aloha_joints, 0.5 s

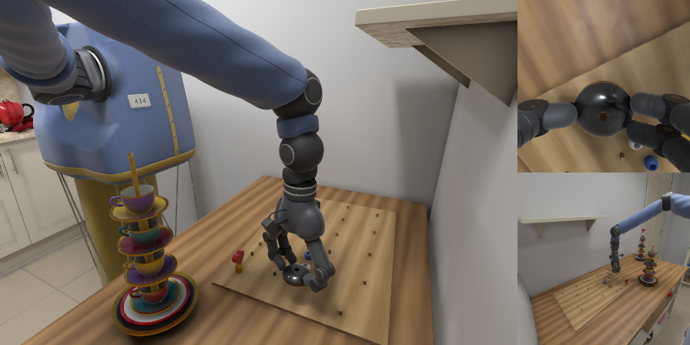R joints 111 31 -126 104 -62 12 4, 769 -184 78, 0 0 -100, -91 41 0, 47, tips 0 -36 159, 15 33 160, -15 33 160. Torso joints 663. Base. Camera 955 -622 475, -50 79 -35, 85 53 -1
[1.945, 0.544, -2.207, 1.812, -1.074, 0.202, 0.070, 0.31, 0.000, -0.036, 0.159, 0.015, 0.033, 0.160, -0.015, 0.033, 0.160, 0.663, 0.000, 0.000, 0.000]

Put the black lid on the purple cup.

[2.116, 0.663, -2.184, 1.985, -1.169, 0.281, 0.099, 0.21, 0.000, -0.028, 0.156, 0.015, 0.027, 0.158, -0.015, 0.027, 0.158, 0.663, 0.000, 0.000, 0.001]
